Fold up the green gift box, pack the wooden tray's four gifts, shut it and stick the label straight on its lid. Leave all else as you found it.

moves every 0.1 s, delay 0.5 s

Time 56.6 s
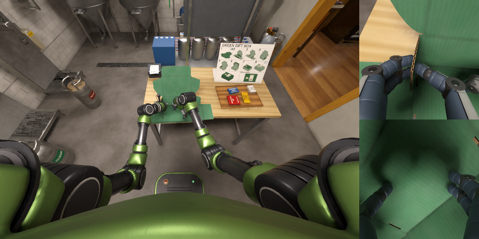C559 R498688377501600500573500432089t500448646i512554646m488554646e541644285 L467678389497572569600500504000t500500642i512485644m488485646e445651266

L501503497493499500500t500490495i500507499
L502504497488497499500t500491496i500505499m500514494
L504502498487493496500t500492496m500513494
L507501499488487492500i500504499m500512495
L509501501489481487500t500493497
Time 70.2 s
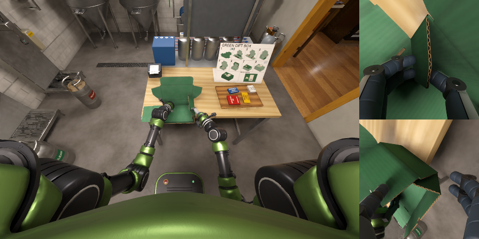C559 R526668356479576562543564436098t500441645i512557647m488556647e556650226 L476687388487581557576471559000t500503644i512487645m488489643e447651263

R486508503501508500500t500510500
R485506508i500495500m500496500
R488502514500504499500t500503500i500495500m500496500
R494500519497500498500t500503500i500495500m500496500
R496499522495499497500t500499500i500501500m500501500
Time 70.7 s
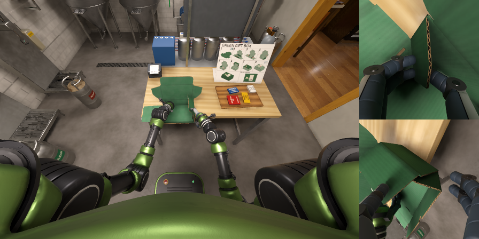C559 R525668355480575563541565436097t500442646i512556647m488556647e558650225 L476687388487581557576471559000t500503644i512487645m488489643e447651263

R498499523495498497500t500508499i500495500m500495500
R498501522494499496500t500516499i500490500m500489500
R497503519491499494500t500519499i500486500m500485500
R496505516487500492500t500510500i500493500m500491500
R495506513482500490500t500509499i500490499m500488499
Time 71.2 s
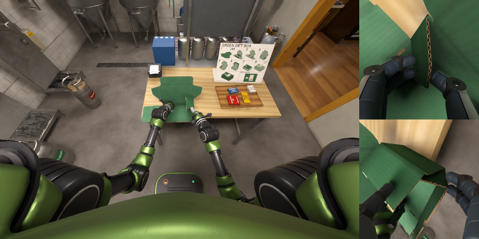C559 R521669360484576564537564433084t500449646i512550647m488551647e559651229 L476687389487581557576471559000t500503644i512487645m488489643e447651263

R495507511479500488500t500503500i500493500m500492500 L499507499500500499500
R495507510477500487500m500491500
R495507509476500486500t500500501i500495500m500493500
R495507507477500487500t500499501i500496500m500495500
R495507506478500488500t500497501i500497500
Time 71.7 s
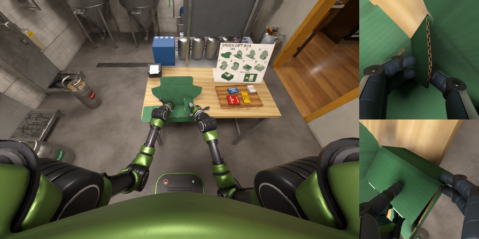C559 R520670367490585551543550425061t500464645i512541647m488544647e555653245 L476687389487581557576471559000t500503644i512487645m488489643e447651264

R496506504484500491500m500496500
Rt500497500
Rt500497500
Ri500496500m500496500
hold
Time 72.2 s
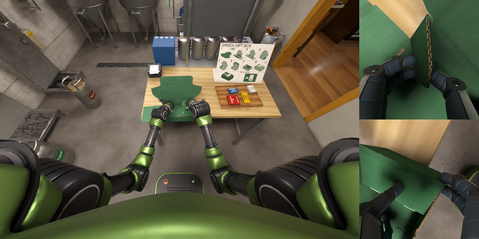C559 R519673370505597525550520415058t500466645i512541647m488543647e550652261 L475687389487581557575470559000t500503644i512487645m488489643e447651263

Ri500497499
R500501500
R501501499500500500500
R502501499500499500500
R501501501i500497500 Lt500479486m500512497
R500501502t500499500
R499501503
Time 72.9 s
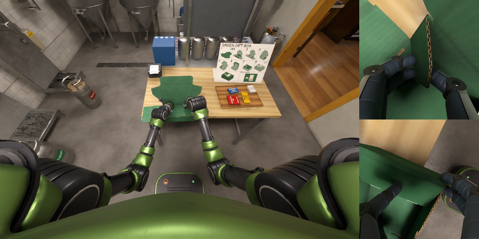C559 R519674370511598515551507414063t500463645i512542647m488544647e547650270 L476687389488581557575470559000t500503644i512487645m488489643e447651263

R498501503
hold
hold
hold
R500501500
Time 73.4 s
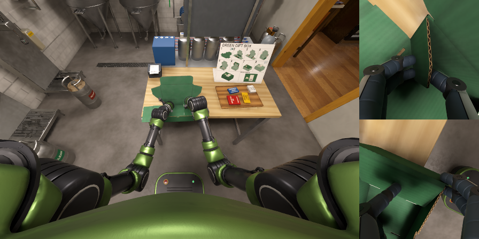C559 R519674370511598516552508415063t500462645i512541647m488543647e547650269 L476687389488581557575470559000t500503644i512487645m488488643e448651263

R500501499t500496501i500499500m500498500
R500501500t500491501i500504500m500502500
R499501502t500488501i500507500m500505500
Rt500490500i500507500m500506500
R498501502t500492500i500506500m500505500
R499500501t500495499
